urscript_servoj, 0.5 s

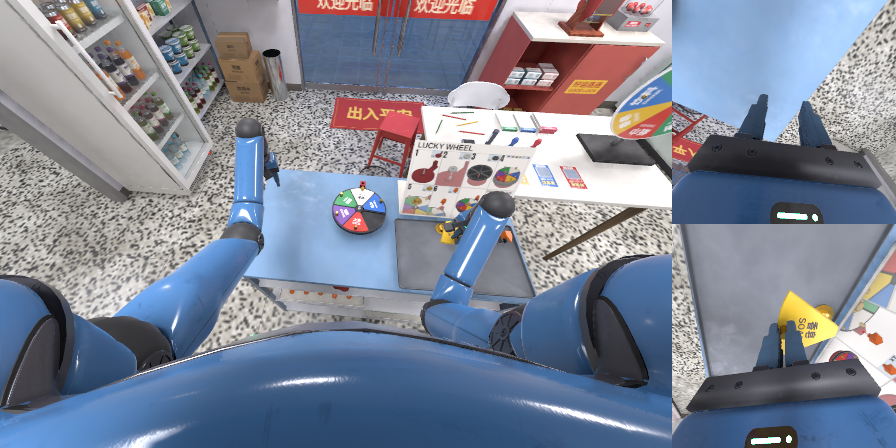R joints 32 9 110 0 -114 38, 427 -434 115, 8 -5 -100, 94 33 5, 11. L joints 1 40 71 0 -111 12, 652 223 165, 0 0 -100, -23 97 0, 44. Torso joints 750. Base. Camera 96 -3 809, 50 -2 -87, -3 -100 0
servoj([0.5591, 0.1638, 1.9267, -0.0051, -1.9974, 0.6695]) # right
rq_move(226) # right
servoj([0.0148, 0.7002, 1.2311, 0.0017, -1.9307, 0.2162]) # left
rq_move(135) # left
set_torso([0.750])
set_base([0.000, 0.000, 0.0000])

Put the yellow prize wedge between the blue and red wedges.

servoj([0.2065, 0.1711, 1.9177, 0.0035, -2.0014, 0.6356]) # right
rq_move(254) # right
servoj([0.0156, 0.6999, 1.2315, 0.0025, -1.9305, 0.2157]) # left
set_base([0.000, 0.000, -0.0004])
